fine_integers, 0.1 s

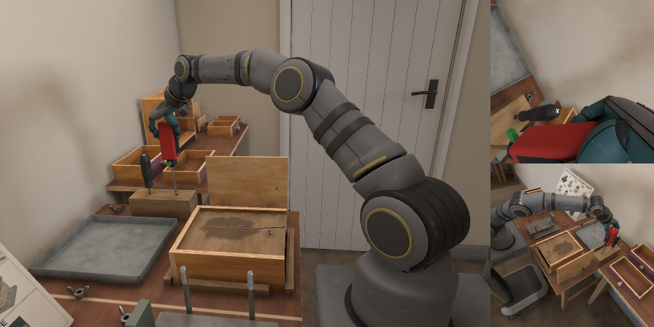R 566 -395 254, 1 -37 -93, 100 0 1, 36, tips 13 12 104, 18 61 105, 4 61 105. Base. Camera 220 380 479, 15 -92 -36, -99 -15 -4
56553,-39475,25450,20108,20015,-3767,3643,1280,1206,10435,1773,6085,10520,408,6134,10536,0,0,0

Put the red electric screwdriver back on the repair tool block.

56547,-39493,24224,20107,20024,-3774,2174,1393,3603,9851,1678,4571,10155,365,5243,10235,15,2,-1
